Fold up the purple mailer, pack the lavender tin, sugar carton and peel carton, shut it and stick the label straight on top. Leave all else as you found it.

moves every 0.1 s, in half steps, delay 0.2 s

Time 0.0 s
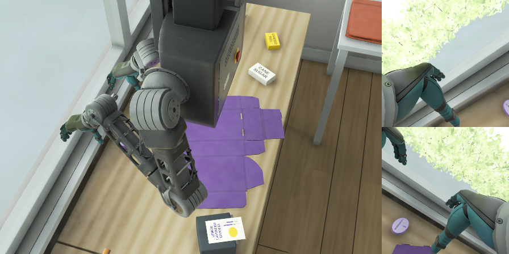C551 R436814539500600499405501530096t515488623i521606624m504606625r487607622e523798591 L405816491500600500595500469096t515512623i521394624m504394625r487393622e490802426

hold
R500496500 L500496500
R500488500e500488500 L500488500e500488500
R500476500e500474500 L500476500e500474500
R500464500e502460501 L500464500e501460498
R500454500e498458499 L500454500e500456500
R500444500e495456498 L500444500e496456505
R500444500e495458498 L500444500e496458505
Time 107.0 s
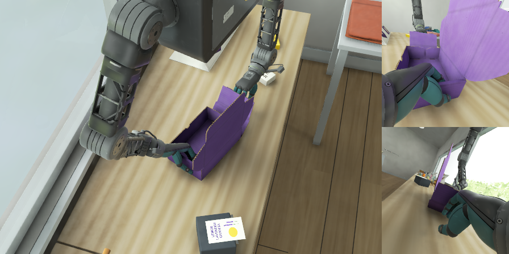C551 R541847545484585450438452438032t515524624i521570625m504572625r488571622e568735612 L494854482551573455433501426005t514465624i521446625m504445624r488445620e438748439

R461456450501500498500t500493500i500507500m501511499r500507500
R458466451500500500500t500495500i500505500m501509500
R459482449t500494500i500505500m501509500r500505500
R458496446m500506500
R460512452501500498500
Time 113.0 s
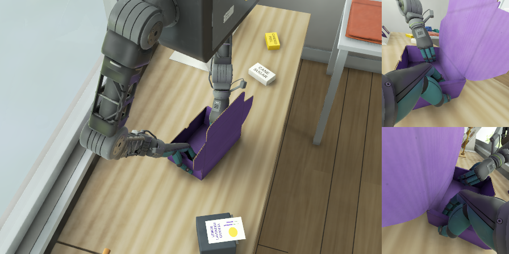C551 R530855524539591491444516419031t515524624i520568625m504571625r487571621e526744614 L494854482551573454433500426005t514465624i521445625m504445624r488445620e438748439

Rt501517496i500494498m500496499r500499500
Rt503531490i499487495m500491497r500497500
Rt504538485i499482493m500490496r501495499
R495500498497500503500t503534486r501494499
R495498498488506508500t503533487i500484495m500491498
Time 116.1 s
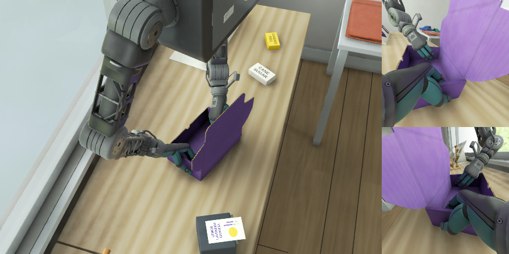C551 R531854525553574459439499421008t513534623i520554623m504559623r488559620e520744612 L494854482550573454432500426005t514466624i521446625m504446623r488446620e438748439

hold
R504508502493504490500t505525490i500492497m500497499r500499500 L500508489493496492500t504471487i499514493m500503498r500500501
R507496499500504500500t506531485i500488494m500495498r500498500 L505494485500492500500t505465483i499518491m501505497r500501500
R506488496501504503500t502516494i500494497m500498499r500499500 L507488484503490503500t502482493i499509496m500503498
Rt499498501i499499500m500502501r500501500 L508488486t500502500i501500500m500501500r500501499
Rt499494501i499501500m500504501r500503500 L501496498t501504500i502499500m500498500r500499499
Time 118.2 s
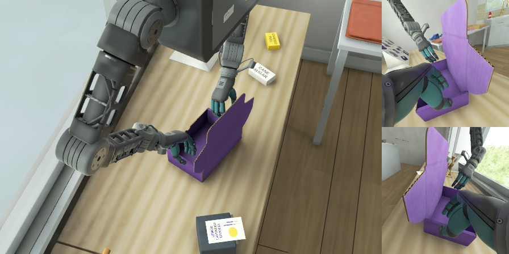C551 R529835529522592469435490425030t515524624i521569626m504569625r487570621e549731626 L491835483535592484439509421029t515475624i521431625m504431625r487430621e430731416

hold
hold
L500500500
R508492517503500508500t500488500i500512500m500512500r500512500 L486490498506498505500t500512500i500488500m500488500r500488500
R524476550511500520500t500476500i500524500m500519501r501520501 L459472495518494513500t500524500i500476500m500478500r500481501
R542468582515500520500t500477500i500522500m500522500r501518501 L435460504520492513500t500522500m500479500r500483501
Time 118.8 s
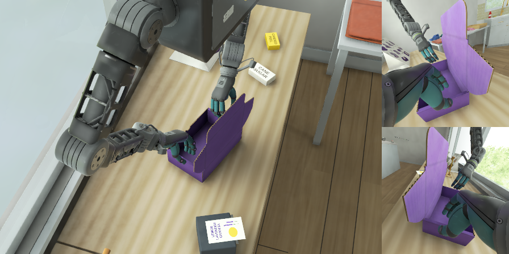C551 R529834531519593470435489425043t515518624i521576626m504576625r487577622e551731626 L488834483533593487439510421043t515481625i521424625m504424625r487424622e430730415

R549472601516502509500t500486500r500514500 L420460523i500488500r500487500
R543482609513504501500 L408466544r500493499
R544492612512504499500 L403470555
R550502610512504497500m500501500 L407480557500496500500
R550510610512506497500 L406492559498490499500
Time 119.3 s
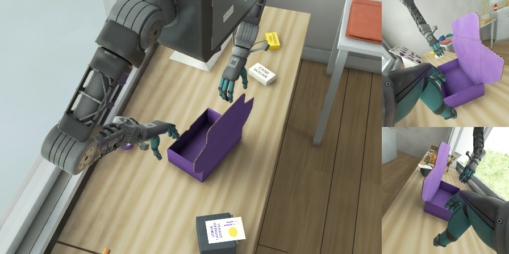C551 R539829554513597480434493425080t515499624i521594626m504594625r487595622e570712632 L469825490529596495441513420078t515500624i521407626m504407625r487407622e424722412

R550516608511506496500 L407508557495478498500
R550522608511504496500 L407520557489462495500
R548526609512504497500 L407534555485448493500
R549526607512506497500 L407544555485444493500
R550526608512506497500 L410550554487444494500
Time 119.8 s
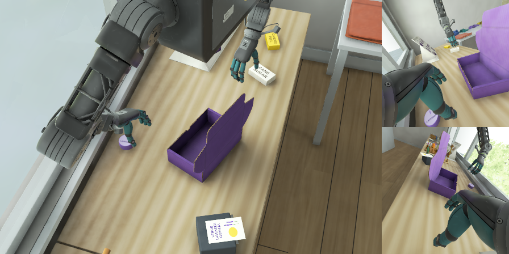C551 R552833582515598489431502428080t515499624i521594626m504594625r487595622e576702633 L445828504533594496463509408078t515500624i521407626m504407625r487406621e421726419

R548528609512504497500 L410552554486444496500
R537522584510504498500 L427540542488454497500
R521512542 L462520522494476499500
hold
hold
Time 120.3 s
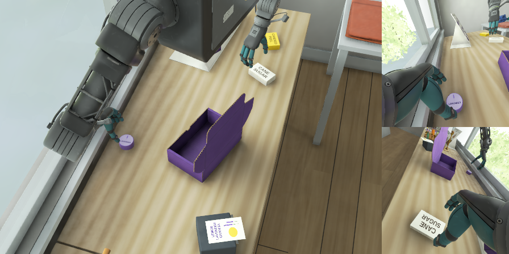C551 R562839604517599496428510431080t515499624i521594626m504594625r487595622e577701633 L427838516538592501502500400078t515500624i521407626m504407625r487406621e420733428

hold
L524536500500500500500
L543570502t500495500i500504500m500505500r500505500
L540580503
L514564502t500495500i500504500m500505500r500505500
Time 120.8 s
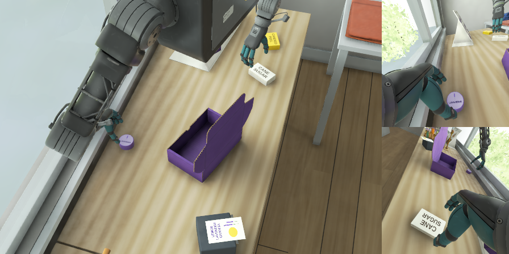C551 R562839604517599496428510431080t515499624i521594626m504594625r487595622e577701632 L431845516538593501502500400076t515499624i521408626m504408625r487407621e424737430

R496500500 L496546498t500495500i500504500m500505500r500505500
L501532498i500504500
L503520499t500499500i500499500m500501500
L500510500t500494500i500503500m500502500
R500500500 L498504499t500499500i500502500m500501500
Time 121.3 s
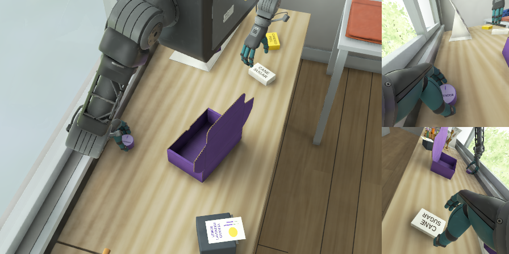C551 R562839604517598497428510431080t515499624i521594626m504594625r487595622e577701633 L433856516538593501502500400063t515492624i521414626m504415625r488415621e430744437

Lt500494500i500503500m500502500
L500500500t500501500m500499500
Lt500496500i500505500m500505500r500506500
Lt500496500i500510500r500510500
Li500505500m500505500r500505500
Lt500499500i500500499m500501500r500504500
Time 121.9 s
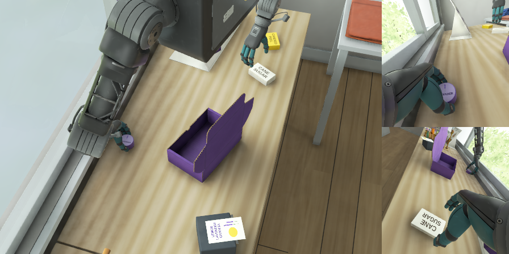C551 R562839604517599497428510431080t515499624i521594626m504594625r487595622e577701633 L433856516538593501503500400054t515487625i521419626m504418625r488418621e430744437

Lt501491499i500503499m500502499
Lt501482498i500508499m500504499
Lt501477496i499512499m500506499
Lt501479497
Lt501479496i499514498m501509498r500503500
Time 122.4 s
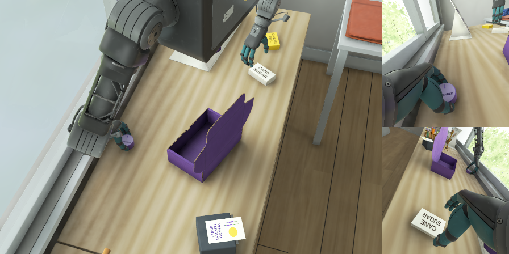C551 R562839604517599497428510431080t515499624i521594626m504594625r487595622e577701633 L433856516538593501502500400050t515484624i521420625m504419625r488424622e430744437

hold
hold
L500468500
L500434500
L499408497
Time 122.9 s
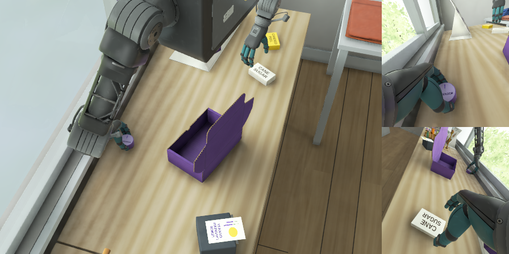C551 R562839604517599497428510431080t515499624i521594626m504594625r487595622e577701633 L433856516538593501503500400049t515484624i521421625m504420625r488427622e429743436

L507404499500502500500
L525410498501518498500
L542422495501532498500
L566444490501534498500
L585464486500528500500
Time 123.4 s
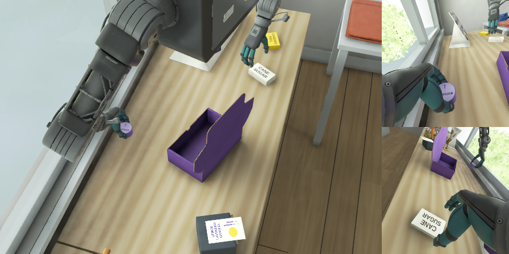C551 R562839604517599496428510431080t515499624i521594626m504594625r487595622e577701633 L436834515537593498495500400049t515484624i521421625m504420625r488427622e418729426

L605482481498526499500
L616494480498524499500
L621500480501524498500
L622500478501524498500
L620500477500524500500
